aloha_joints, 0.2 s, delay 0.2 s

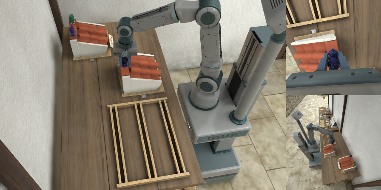R joints 32 6 14 109 -1 61 77, 465 -138 197, 7 -1 -100, 99 -9 7, 29. Torso joints 409. Base. Camera 545 830 1169, -11 -61 -79, -99 17 1
[0.567, 0.112, 0.249, 1.896, -0.017, 1.070, 1.347, 0.26, 0.409, 0.000, 0.000, 0.000]

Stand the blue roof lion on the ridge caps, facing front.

[0.560, 0.127, 0.250, 1.925, -0.021, 1.027, 1.347, 0.17, 0.409, 0.000, 0.000, 0.000]
